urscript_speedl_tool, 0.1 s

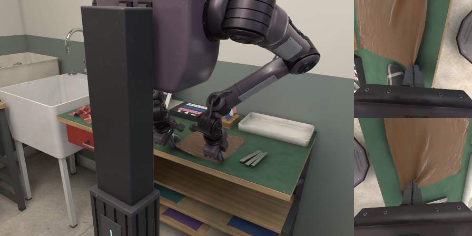R 179 563 983, 29 85 45, 46 -53 71, 2. L -8 564 1078, 29 85 45, -46 53 -71, 2. Base. Camera 1404, 1 38 92, 100 -2 0

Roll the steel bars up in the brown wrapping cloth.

speedl(in_tool([0.001, 0.010, -0.009, 0.00, 0.00, 0.00]), a=5) # right
rq_move(218) # right
speedl(in_tool([0.000, -0.007, -0.010, 0.00, 0.00, 0.00]), a=5) # left
rq_move(218) # left
set_base([0.000, 0.000, 0.00])
